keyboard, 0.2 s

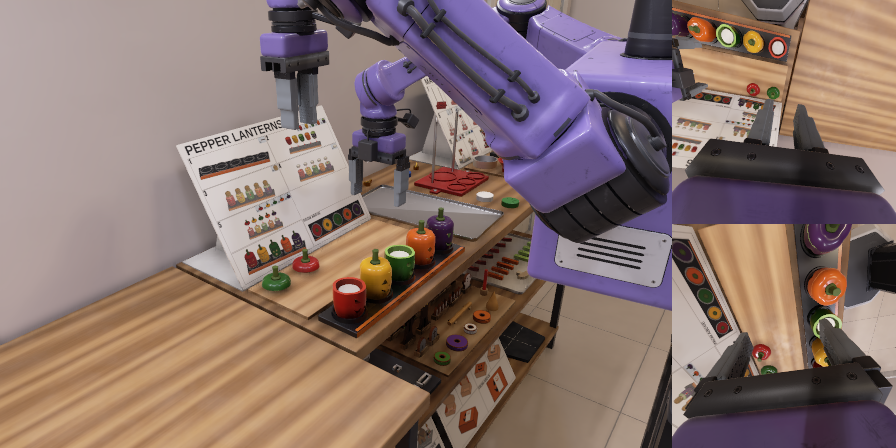R 75 387 985, -1 100 -1, 78 0 -63, 94. L -59 188 795, 1 100 -1, -62 0 -78, 30. Base. Camera 1341, -1 42 91, 100 2 0

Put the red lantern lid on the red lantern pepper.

R> d5 r1 w49 L> a4 f1 w49
